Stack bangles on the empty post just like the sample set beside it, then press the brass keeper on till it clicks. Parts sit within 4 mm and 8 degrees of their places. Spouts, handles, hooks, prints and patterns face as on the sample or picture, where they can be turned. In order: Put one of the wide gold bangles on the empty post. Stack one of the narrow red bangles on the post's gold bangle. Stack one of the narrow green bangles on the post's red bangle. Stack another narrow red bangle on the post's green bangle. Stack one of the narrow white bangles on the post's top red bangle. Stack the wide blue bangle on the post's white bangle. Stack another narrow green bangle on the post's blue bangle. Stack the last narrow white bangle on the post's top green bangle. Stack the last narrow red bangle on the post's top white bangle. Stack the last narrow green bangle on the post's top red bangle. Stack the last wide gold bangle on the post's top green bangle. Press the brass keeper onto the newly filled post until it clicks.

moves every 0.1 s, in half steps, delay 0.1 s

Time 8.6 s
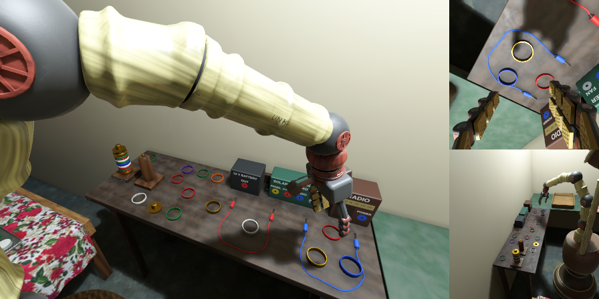C532 R568608341533594508475500597076e457501295

Re505518503
R498498500
hold
hold
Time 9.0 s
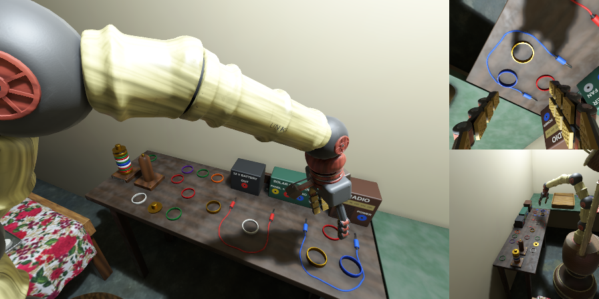C532 R568610341533594508475500597076e456505295

hold
R498512498500502500500
R498528498500506500500
R500556498500512500500
R502574500500516500500
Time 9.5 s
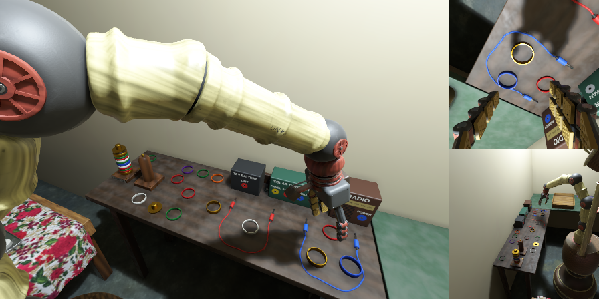C532 R567612341533594508477500597075e457506295

R502588498500518500500
R500590498500518500500
R498582498500514500500
R498568500500508498500
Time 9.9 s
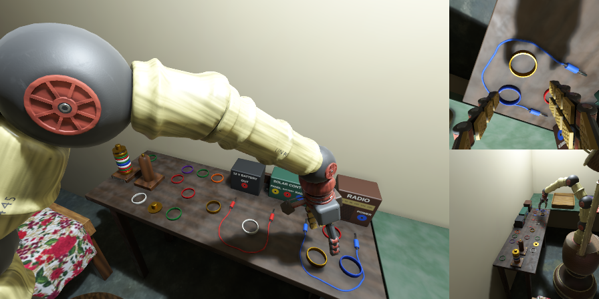C532 R568629341533594504489500599076e463511299

R500546500
R498530498500502500500
R498512498
hold
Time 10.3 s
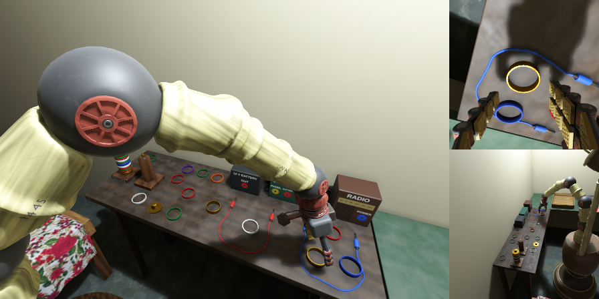C532 R568641341534594502493500600076e467515302

hold
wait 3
R500496500
hold
hold
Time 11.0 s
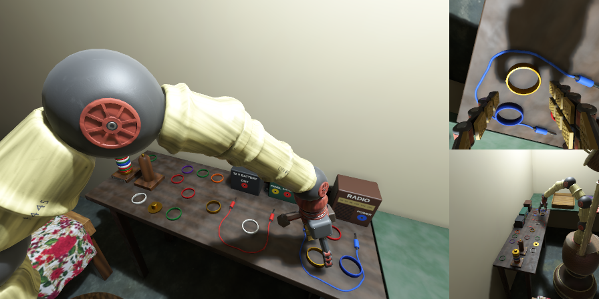C532 R568641341534594502493500600076e468515302

hold
R498510500
R496526499502500498500
R496534499
R498526498500500500480
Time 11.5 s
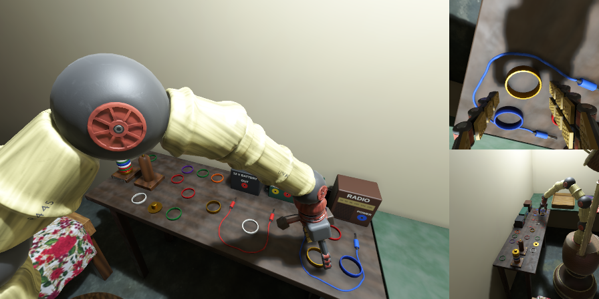C532 R568645341534594502493500600075e469516302

R498516500500500500500
R498508500
hold
hold
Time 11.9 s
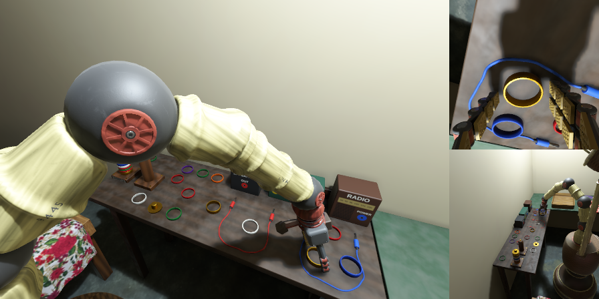C532 R568649341534594502493500600076e471518303

hold
hold
hold
hold
